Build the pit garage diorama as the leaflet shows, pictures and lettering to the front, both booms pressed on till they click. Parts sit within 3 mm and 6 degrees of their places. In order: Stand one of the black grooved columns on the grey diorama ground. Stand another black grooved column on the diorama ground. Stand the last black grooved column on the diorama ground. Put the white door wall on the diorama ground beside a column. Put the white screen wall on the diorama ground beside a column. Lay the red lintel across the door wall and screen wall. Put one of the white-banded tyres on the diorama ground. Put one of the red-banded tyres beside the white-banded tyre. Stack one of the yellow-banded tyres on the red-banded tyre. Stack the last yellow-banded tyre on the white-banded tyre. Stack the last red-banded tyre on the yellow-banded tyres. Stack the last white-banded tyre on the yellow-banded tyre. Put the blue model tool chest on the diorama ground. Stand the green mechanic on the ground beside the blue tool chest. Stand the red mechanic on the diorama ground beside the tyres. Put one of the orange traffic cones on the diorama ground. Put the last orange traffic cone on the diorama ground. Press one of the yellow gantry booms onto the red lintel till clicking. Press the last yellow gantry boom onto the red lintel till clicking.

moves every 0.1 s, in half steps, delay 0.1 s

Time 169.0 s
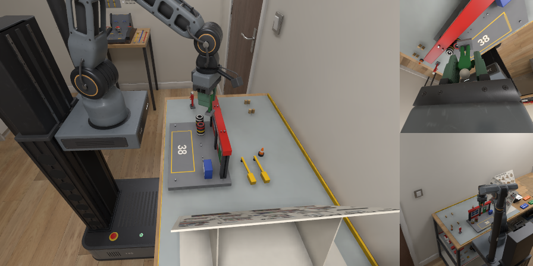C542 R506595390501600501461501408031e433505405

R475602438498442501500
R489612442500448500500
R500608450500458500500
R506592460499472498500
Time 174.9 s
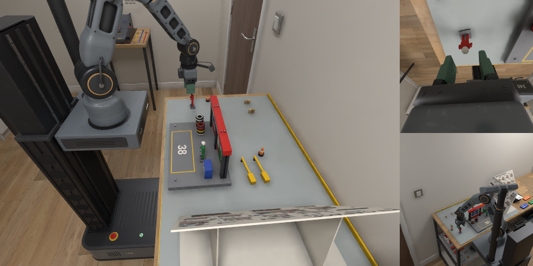C542 R490624462500600500523500403048e443511429

R500548500
R499542498
R500536500
R500526500
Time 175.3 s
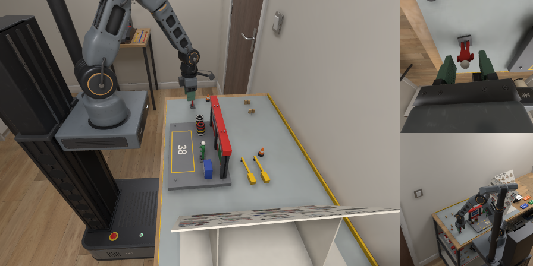C542 R490634462500600500523500403048e449515434

R500516500
hold
hold
hold
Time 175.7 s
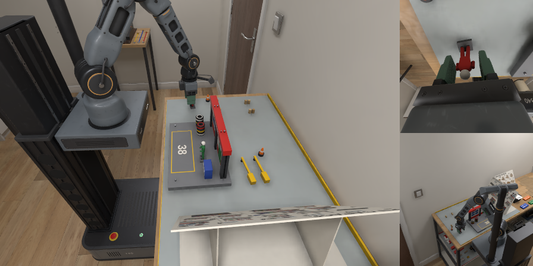C542 R490638462500600500523500403048e451517435

R500500500500500500460
R500500500500500500460
R500500500500500500460
hold
R500500500500500500460
hold
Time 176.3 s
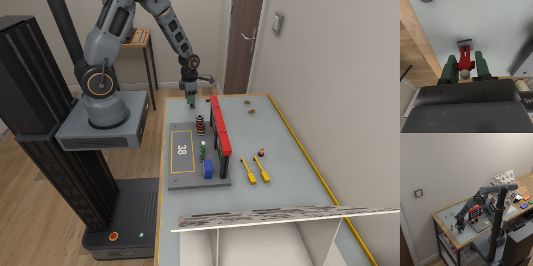C542 R490638462500600500523500403032e451517435

hold
hold
R501490497502500499500
R501470493503502496500
R499452473504504495500
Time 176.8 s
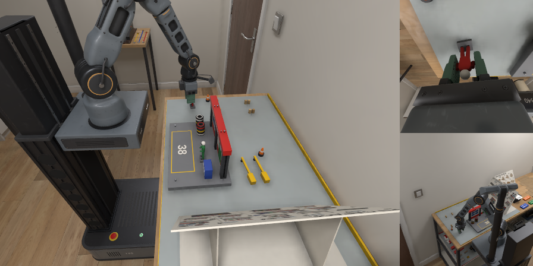C542 R490637462501600500523500403031e451517435

R496444443504508495500
R496444413503510494500
R495448391501508493500
R497456378499506494500
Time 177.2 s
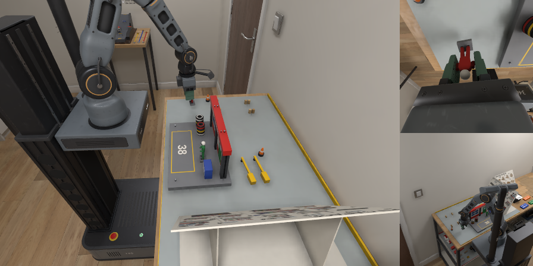C542 R490626450505600503518502402031e441509424

R498464371497506495500
R501472369495506496500
R505480369494506497500
R515492373495508498500
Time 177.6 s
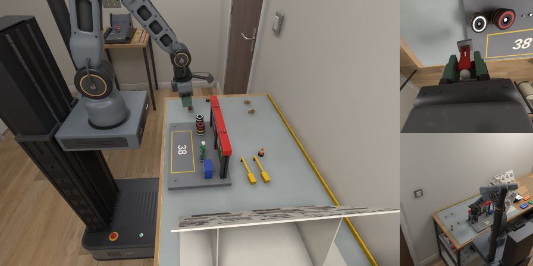C542 R489618423510599503514501401031e429504412

R527508383495508503500
R535528403495506507500
R541550425498500513500
R538556449500498512500
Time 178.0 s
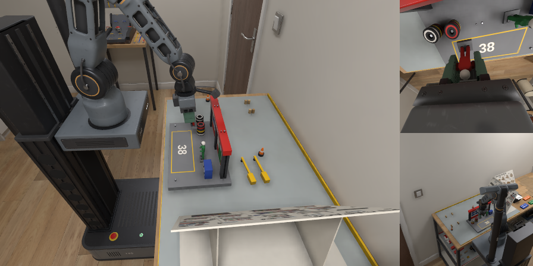C542 R494619398508600500509499400031e434505406

R532550471500498509500
R520534487498500505500
R509516495499500503500
hold
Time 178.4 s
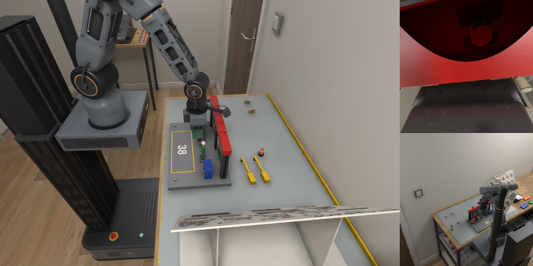C542 R500629391500600500510500400031e450512402

hold
hold
R501504502
R501510502
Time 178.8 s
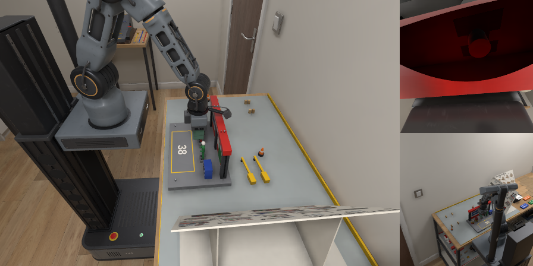C542 R501630391500600500510500400031e450512401

R500512500
R500512500
R500510500
R500510500
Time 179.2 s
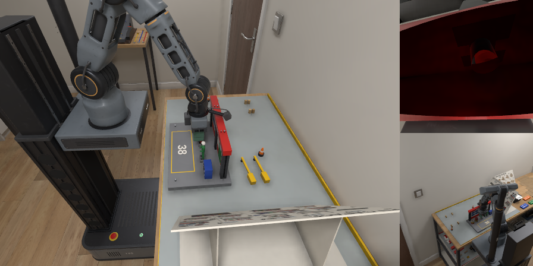C542 R501632391500600500510500400031e452513401

hold
R500502500
hold
hold
R500502500500500500513
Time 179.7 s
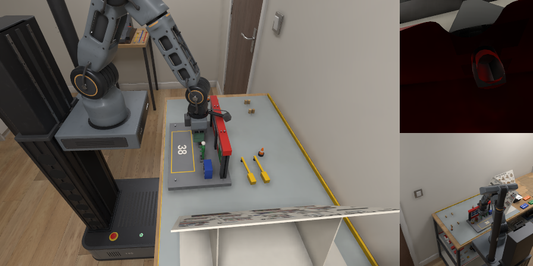C542 R501633391500600500510500400031e453513401

hold
hold
hold
hold
hold
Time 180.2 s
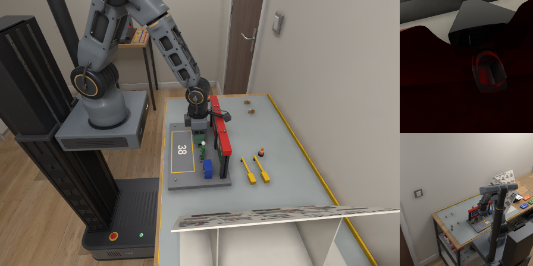C542 R501633391500600500510500400044e453514401

R500492500
R500474500
R500456500
R500446500
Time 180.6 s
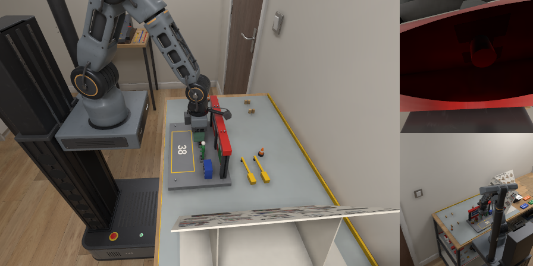C542 R501630391500600500510500400044e451512401

R500446504
R499456514
R499468535499502503500
R496480568500504504500
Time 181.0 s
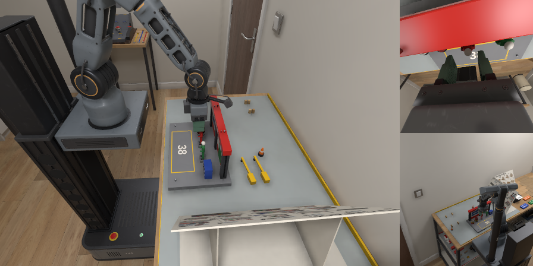C542 R500619393500600500510500400044e443508403

R498490599501504506500
R498498620499506507500
R502506632500508509500
R508512635501508511500
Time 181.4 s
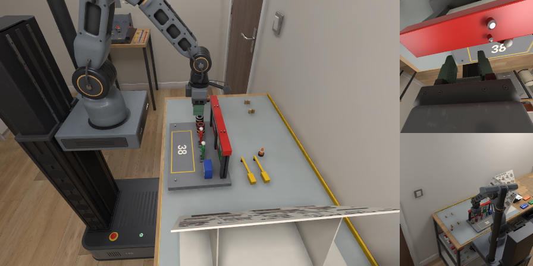C542 R500617416496600499505499400044e441508410

R513520632501508511500
R517528630502510508500
R519538629502510508500
R520548624503508510500
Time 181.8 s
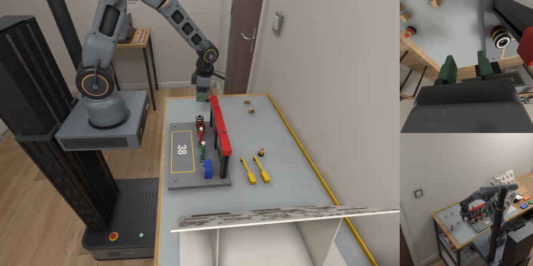C542 R503622444489599500499500400044e450512421

R524554619502506508500
R530552612501506506500
R532544595
R529530569
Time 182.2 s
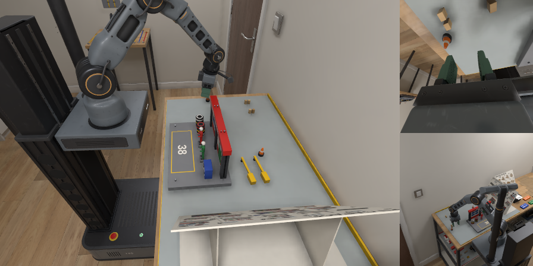C542 R509632469483598500494499400044e462525436

R520518541
R510510518
R503504505
hold
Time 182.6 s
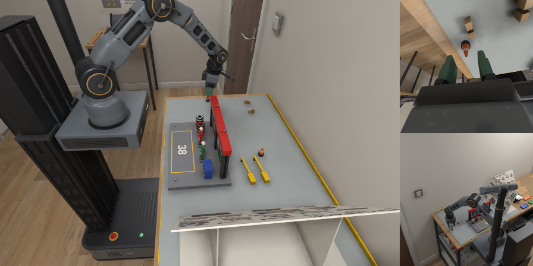C542 R512636477483598501494500400044e466532442

hold
R497518499500500500494
R495534498
R493544499
R493544499
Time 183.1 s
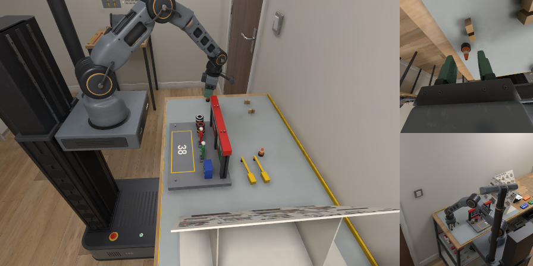C542 R512641477483598501494500400038e467535443

R495534498
R496522500
hold
hold
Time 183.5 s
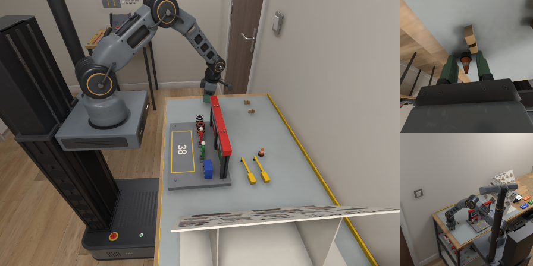C542 R510647477483598501494500400038e469537444

hold
R502500499500500500462
hold
hold
hold
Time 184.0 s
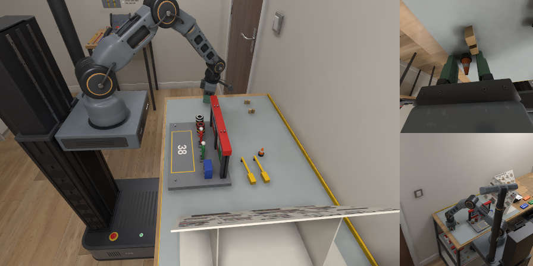C542 R511647477483598501494500400036e469538444

hold
hold
R498492496
R496478493500502500500
